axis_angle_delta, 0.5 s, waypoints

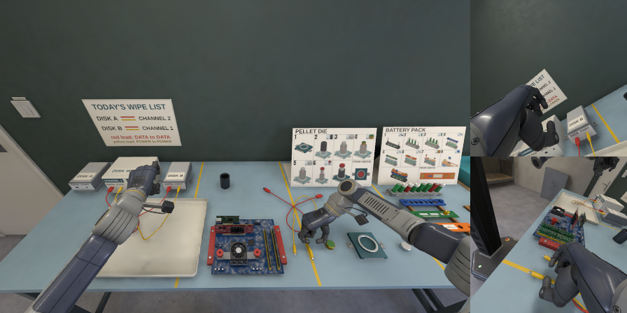R 433 -279 43, -35 0 -94, 2 100 0, 10, tips 17 28 106, 18 63 107, 7 44 73, -10 40 65, -21 39 59. L 562 271 243, 67 6 -74, -74 -7 -67, 15, tips 17 -25 106, 17 -69 107, 6 -43 75, -10 -40 66, -21 -39 60. Base. Head 0 37. Camera 120 0 682, 79 0 -61, 0 -100 0

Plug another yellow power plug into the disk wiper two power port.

right position: -0.1 0.0 -0.2; gripper: 1.2; thumb: 0.0 0.0 0.1; index: -0.1 0.4 0.1; middle: 0.0 0.0 0.1; ring: 0.0 0.0 0.1; little: 0.0 0.0 0.1
left position: 0.0 0.0 0.0; gripper: 1.6; thumb: 0.0 0.0 0.0; index: 0.0 0.0 0.0; middle: 0.0 0.0 0.0; ring: 0.0 0.0 0.1; little: 0.1 0.0 0.0
base: 0.0 0.0 0.0
